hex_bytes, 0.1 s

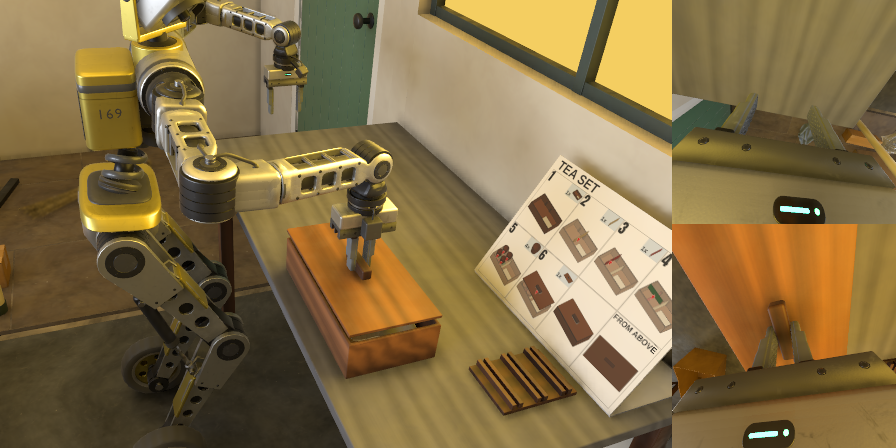R 89 688 959, -1 100 -1, 93 1 37, 20. L -100 685 1678, 0 100 0, -93 0 -36, 70. Base. Camera 803, 4 53 84, 100 -7 0

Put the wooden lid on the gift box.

7FD80080F800800800FE38008008008008008005D1800800800
